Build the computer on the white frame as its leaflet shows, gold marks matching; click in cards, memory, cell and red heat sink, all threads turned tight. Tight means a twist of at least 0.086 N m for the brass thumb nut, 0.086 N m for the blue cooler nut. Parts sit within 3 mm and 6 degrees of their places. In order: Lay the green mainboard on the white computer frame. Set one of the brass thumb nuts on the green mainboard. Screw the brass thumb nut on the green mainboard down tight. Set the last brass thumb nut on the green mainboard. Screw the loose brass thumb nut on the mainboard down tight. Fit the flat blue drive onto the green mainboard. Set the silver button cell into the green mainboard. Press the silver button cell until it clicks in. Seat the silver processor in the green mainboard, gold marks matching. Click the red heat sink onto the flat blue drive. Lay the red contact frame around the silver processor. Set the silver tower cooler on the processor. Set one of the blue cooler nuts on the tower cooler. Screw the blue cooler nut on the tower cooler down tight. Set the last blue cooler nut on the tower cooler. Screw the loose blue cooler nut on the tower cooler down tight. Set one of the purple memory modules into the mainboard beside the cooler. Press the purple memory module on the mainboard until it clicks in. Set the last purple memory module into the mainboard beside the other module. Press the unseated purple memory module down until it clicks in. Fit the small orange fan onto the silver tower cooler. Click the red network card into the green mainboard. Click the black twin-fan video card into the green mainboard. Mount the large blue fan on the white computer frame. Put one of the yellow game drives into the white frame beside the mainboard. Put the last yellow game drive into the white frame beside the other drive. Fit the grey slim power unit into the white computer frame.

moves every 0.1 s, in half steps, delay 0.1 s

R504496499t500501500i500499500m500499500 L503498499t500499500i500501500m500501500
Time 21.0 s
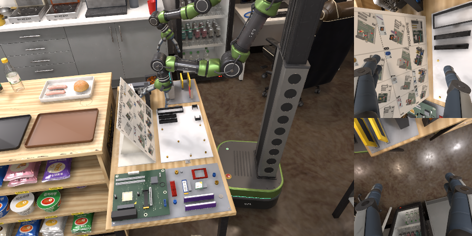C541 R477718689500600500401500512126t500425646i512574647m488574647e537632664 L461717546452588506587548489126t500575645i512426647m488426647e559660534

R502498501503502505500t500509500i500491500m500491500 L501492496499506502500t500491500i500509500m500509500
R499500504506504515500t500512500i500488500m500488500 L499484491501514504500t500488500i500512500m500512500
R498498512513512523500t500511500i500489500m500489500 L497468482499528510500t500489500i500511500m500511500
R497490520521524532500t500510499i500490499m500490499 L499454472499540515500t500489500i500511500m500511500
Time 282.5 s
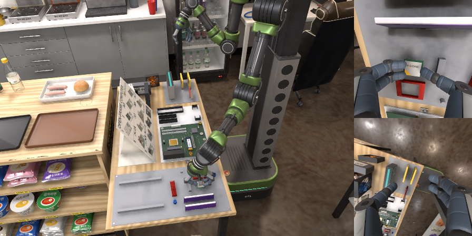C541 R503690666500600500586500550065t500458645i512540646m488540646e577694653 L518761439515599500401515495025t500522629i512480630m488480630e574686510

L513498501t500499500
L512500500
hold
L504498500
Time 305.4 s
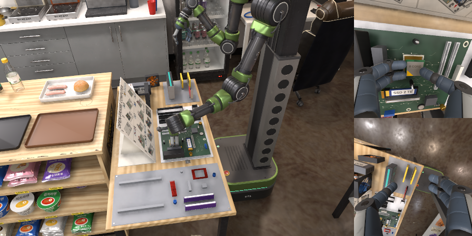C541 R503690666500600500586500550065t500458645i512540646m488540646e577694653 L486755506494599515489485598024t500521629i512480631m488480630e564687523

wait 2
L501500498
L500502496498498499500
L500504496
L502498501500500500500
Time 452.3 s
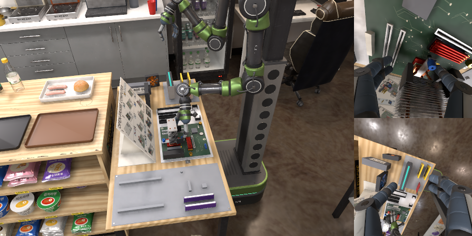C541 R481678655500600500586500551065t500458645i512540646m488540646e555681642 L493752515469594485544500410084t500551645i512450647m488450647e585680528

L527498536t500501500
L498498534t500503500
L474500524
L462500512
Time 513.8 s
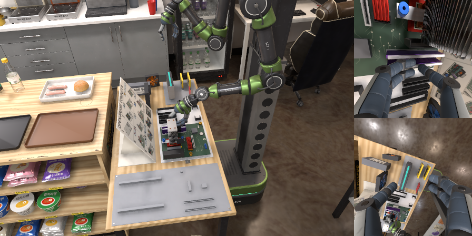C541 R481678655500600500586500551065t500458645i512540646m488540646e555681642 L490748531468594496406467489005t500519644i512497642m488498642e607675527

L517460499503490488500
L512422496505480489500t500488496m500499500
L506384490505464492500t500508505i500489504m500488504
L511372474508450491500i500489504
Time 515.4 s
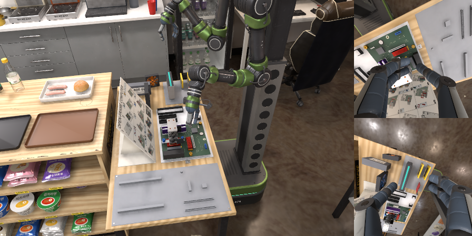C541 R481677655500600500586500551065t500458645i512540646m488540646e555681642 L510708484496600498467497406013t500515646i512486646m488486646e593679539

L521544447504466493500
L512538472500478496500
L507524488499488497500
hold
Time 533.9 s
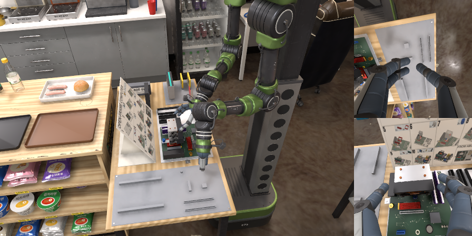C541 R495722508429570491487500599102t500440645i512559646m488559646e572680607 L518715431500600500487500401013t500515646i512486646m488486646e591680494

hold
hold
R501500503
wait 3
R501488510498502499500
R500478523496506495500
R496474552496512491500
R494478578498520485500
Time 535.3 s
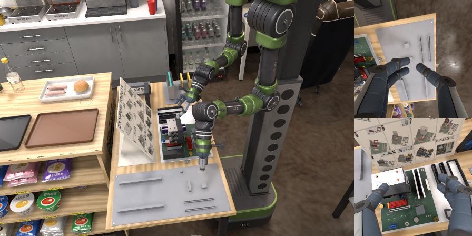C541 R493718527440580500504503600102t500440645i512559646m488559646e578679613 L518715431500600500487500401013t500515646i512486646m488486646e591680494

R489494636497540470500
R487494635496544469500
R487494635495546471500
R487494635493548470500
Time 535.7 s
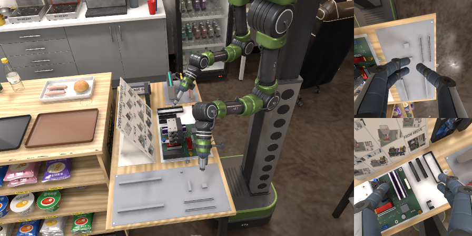C541 R491717550457590511528502596102t500440645i512559646m488559646e588677614 L518715431500600500487500401013t500515646i512486646m488486646e591680494

R489494636490550470500
R488494638487552471500
R488494638485554474500
R486494640484554476500
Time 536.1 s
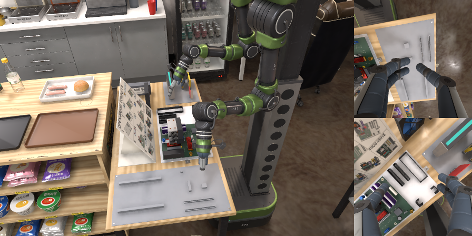C541 R490716573477596514554501584102t500440645i512559646m488559646e594676605 L518715431500600500487500401013t500515646i512486646m488486646e591680494

R486494640483552478500
R488496638482550480500
R488496626482544484500
R490496611484538488500
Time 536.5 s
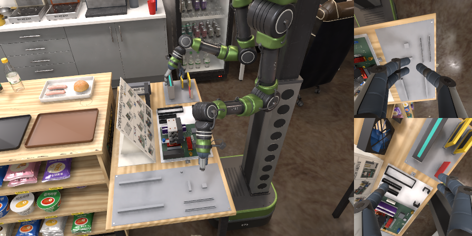C541 R488716596493599507577501564102t500440645i512559646m488559646e590678594 L518715431500600500487500401013t500515646i512486646m488486646e591680494

R493496587487528490500
R496498563493518493500
R498498537496510495500
hold
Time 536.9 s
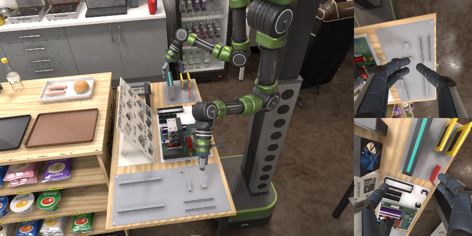C541 R486715610499600500586501551102t500440645i512559646m488559646e581680590 L518715431500600500487500401013t500515646i512486646m488486646e591680494

R501498506500502500500
hold
R502500501
hold
B499496500
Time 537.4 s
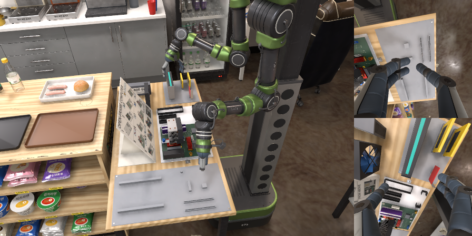C541 R486715611500600500586500550102t500440645i512559646m488559646e580680590 L518715431500600500487500401013t500515646i512486646m488486646e591680494

B497485500
B494470500
B492457500
B490448500
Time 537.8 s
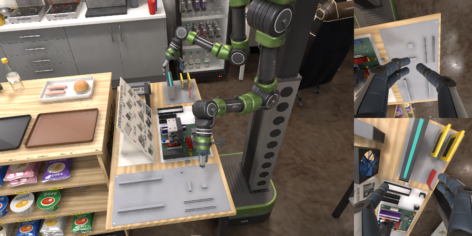C541 R487715618500600501586500550102t500440645i512559646m488559646e581680596 L519716438500600500487501401013t500515646i512486646m488486646e591680500

B489445500
B490447501
B492456501
B494468500
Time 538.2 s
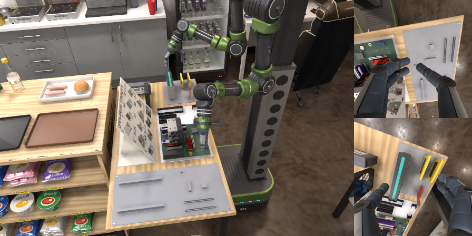C541 R489716644499600499586501550102t500440645i512559646m488559646e582680620 L521715464500600499487499401013t500515646i512486646m488486646e593680524

B497484500
hold
hold
hold
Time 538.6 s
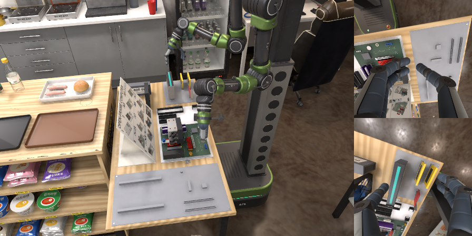C541 R489715649499600500586501551102t500440645i512559646m488559646e583680629 L522715469500600499487499401013t500515646i512486646m488486646e593680533

hold
hold
hold
hold
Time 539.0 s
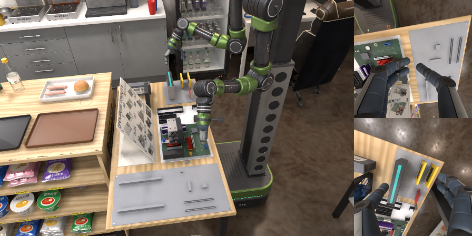C541 R489715649500600500586500550102t500440645i512559646m488559646e583680628 L521715468500600500487500401013t500515646i512486646m488486646e594680532

hold
hold
hold
hold
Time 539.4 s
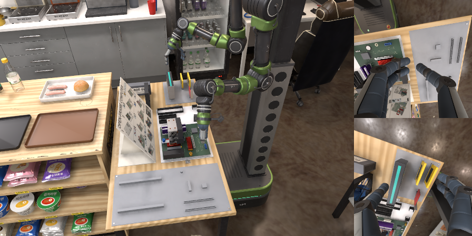C541 R489715649500600500586500550102t500440645i512559646m488559646e583680628 L521715469500600500487500401013t500515646i512486646m488486646e594680532

hold
L502498504t500501500
L502502515500504500500t500510500i500491501m500491501
L501504533500508500500
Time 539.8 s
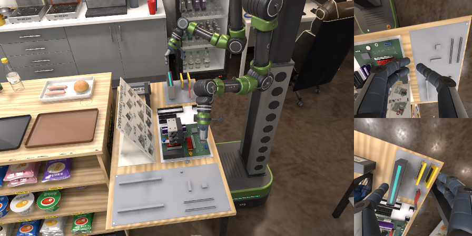C541 R489715649500600500586500550102t500440645i512559646m488559646e583680628 L521715469500600500487500401014t500516646i512485646m488485646e594680532

L499508558500516500500i500492500m500492500
L497512581501522498500
L497516604503526499500
L496518620503530499500
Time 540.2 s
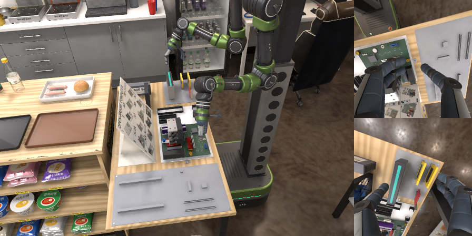C541 R489715649500600500586500550102t500440645i512559646m488559646e583680628 L521717479501600499478500403032t500525646i512477647m488477647e599679533

L496520627503532499500
L494522631503534499500
L494522631503534499500
L496522632504534498500
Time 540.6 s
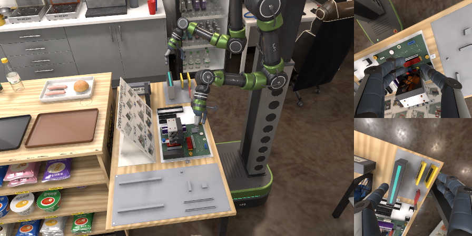C541 R489715649500600500586500550102t500440645i512559646m488559646e583680628 L519720500502600500460501408032t500525646i512476646m488476647e609677529

L496520632504534498500
L495520633504534498500
L495522633504536498500
L492522634506536499500
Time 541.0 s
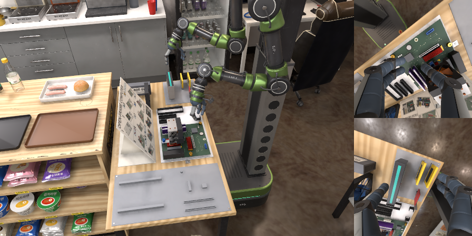C541 R489715649500600500586500550102t500440645i512559646m488559646e583680628 L518724522503600500443502418032t500525646i512476646m488476647e611676519

L493522632506534499500
L493520632506534499500
L495520633503534499500
L494520635503534499500
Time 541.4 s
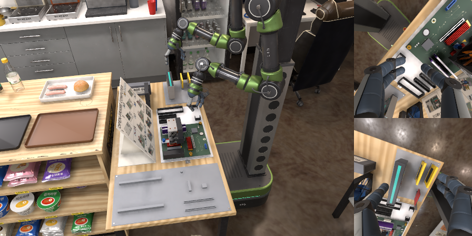C541 R489715649500600500586500550102t500440645i512559646m488559646e583680628 L517728544504600501428504431032t500525646i512476646m488476647e603678512

L494520635504534498500
L494520635504534498500
L492520634504534498500
L493520632504534498500
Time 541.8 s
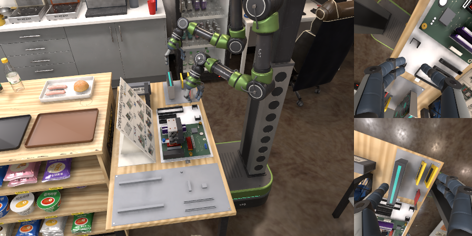C541 R489715649500600500586500550102t500440645i512559646m488559646e583680628 L515731566505600501415505447032t500525646i512476646m488476647e591680515

L495520633504534498500
L496520632504534498500
L496520632503534499500
L495520629503534499500
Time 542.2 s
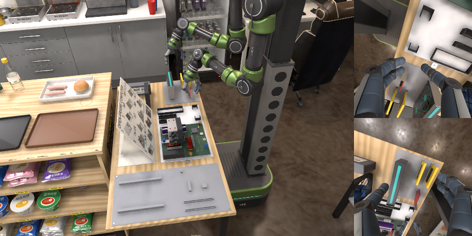C541 R489715649500600500586500550102t500440645i512559646m488559646e583680628 L514735589507600501407507465032t500525646i512476646m488476647e581681525

L495520617503532499500
L496522601504528498500
L497524576503522499500
L499524551503516499500
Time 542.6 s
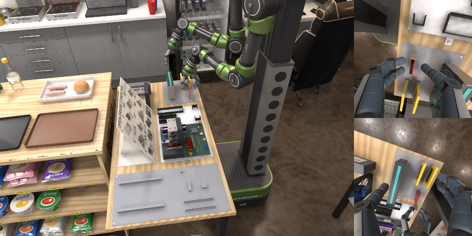C541 R489715649500600500586500550102t500440645i512559646m488559646e583680628 L513739608508600500402508482032t500525646i512476646m488476647e573680537

L501522529503510499500
L502516513503506499500
L501508506
hold
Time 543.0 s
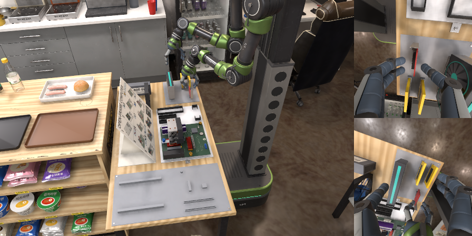C541 R489715649500600500586500550102t500440645i512559646m488559646e583680628 L512742614508600501401508488032t500525646i512476646m488476647e570679542

hold
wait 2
L503508499
L502518501
L502532501499500502500
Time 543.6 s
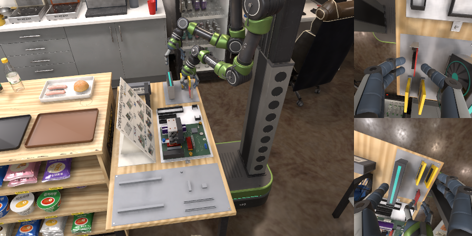C541 R489715649500600500586500550102t500440645i512559646m488559646e583680628 L512743614508600501401508488032t500525646i512476646m488476647e570679542

L500538500
L500538500
L500532500
L503524499
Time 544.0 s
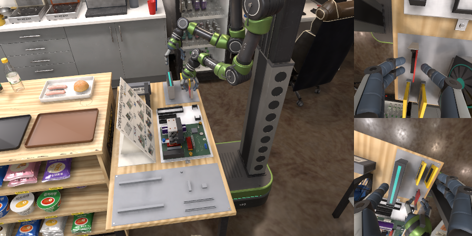C541 R489715649500600500586500550102t500440645i512559646m488559646e583680628 L512749614508600500401508488032t500525646i512476646m488476647e570679543

L503516499
hold
hold
hold
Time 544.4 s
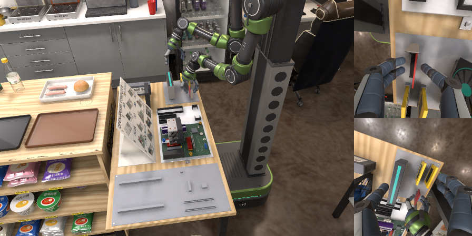C541 R489715649500600500586500550102t500440645i512559646m488559646e583680628 L512752614508600500401508488032t500525646i512476646m488476647e569678544

hold
Lt500494500i500505500m500505500
hold
Lt500494500m500505500
Lt500494500i500505500m500505500
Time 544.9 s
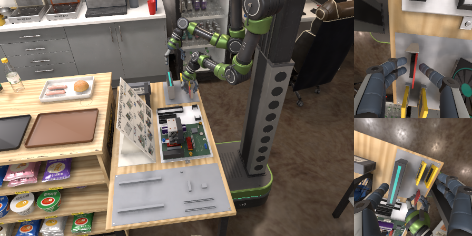C541 R489715649500600500586500550102t500440645i512559646m488559646e583680628 L512752614508600500401508488024t500520646i512480646m488480647e569678544

Lt500494500i500505500m500505500
Lt500494500i500505500m500505500
Lt500494500i500505500m500505500
Lt500494500i500505500m500505500
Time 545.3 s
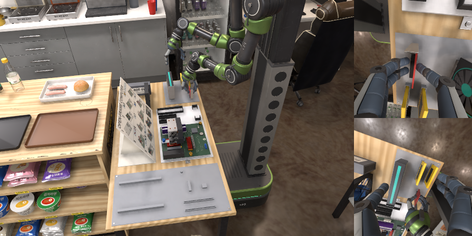C541 R489715649500600500586500550102t500440645i512559646m488559646e583680628 L512752614508600500401508488012t500514646i512485647m488485647e569678544

Lt500499500i500505500m500505500
Lt500492497i500505498m500506498
Lt500479488i500515493m500516493
Lt500467478i500524487m500524487
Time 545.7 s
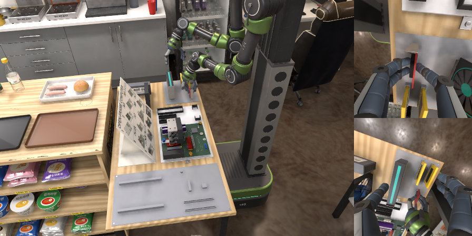C541 R489715649500600500586500550102t500440645i512559646m488559646e583680628 L512752614508600500401508488007t500512646i512488647m488488647e569678544

Lt500466476i500526485m500527485
Li500527485m500528484
Lt500468478i500528485
Lt500468479
hold
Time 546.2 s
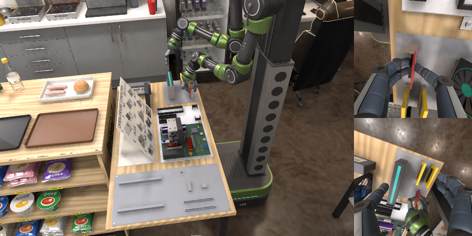C541 R489715649500600500586500550102t500440645i512559646m488559646e583680628 L512752614508600500401508488005t500509644i512488646m488488647e569678544

hold
L501486498
L501472498
L502456497
L504446498
L504450498
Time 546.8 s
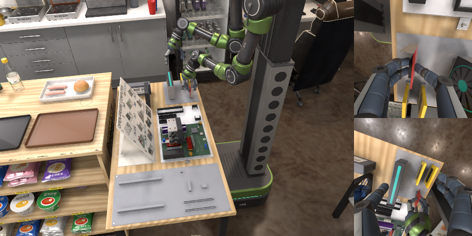C541 R489715649500600500586500550102t500440645i512559646m488559646e583680628 L512749614508600501401508488005t500509644i512488646m488488647e570679543

L503462499
hold
L501490498
hold
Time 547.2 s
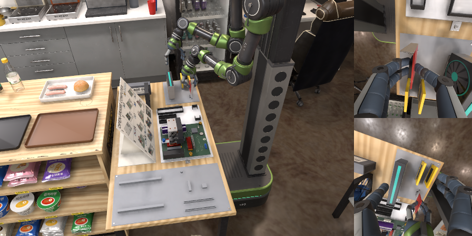C541 R489715649500600500586500550102t500440645i512559646m488559646e583680628 L512742614508600501401508488005t500509644i512488646m488488647e570679542

hold
hold
B500501500
B498508500
B495522500
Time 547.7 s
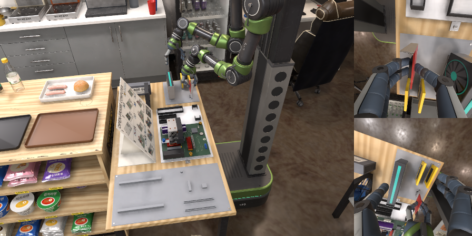C541 R489715649500600500586500550102t500440645i512559646m488559646e583680628 L512742614508600500401508488005t500509644i512488646m488488647e570679542

B492538499
B490549499
Lt500469480i500528484m500529483 B489555499
B489555500
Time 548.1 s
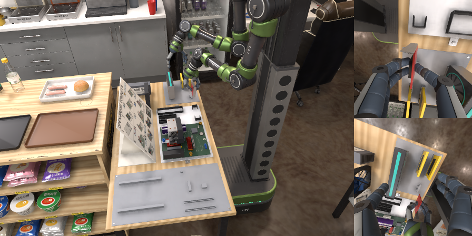C541 R493716636500600499586501550102t500440645i512559646m488559646e588680615 L517742601508600500401508489005t500509644i512488646m488488647e575679528

B490550500
B492539499
B495524499
B498509500
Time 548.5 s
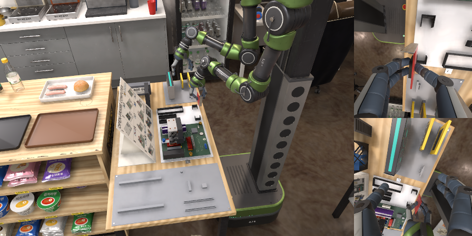C541 R501715613499600501586500550102t500440645i512559646m488559646e594680594 L524741578507600501401508489005t500509644i512488646m488488646e581679508

hold
hold
hold
hold
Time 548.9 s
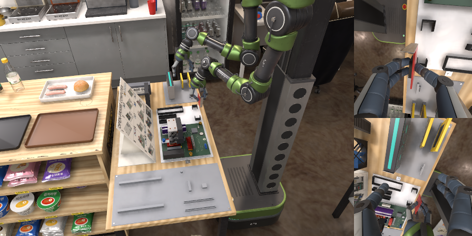C541 R501716613500600500587500550102t500440645i512559646m488559646e595680592 L524742578508600500401508489005t500509644i512488646m488488646e582679506

hold
L504496479 B500500500
L502496466
L502498443501500498500
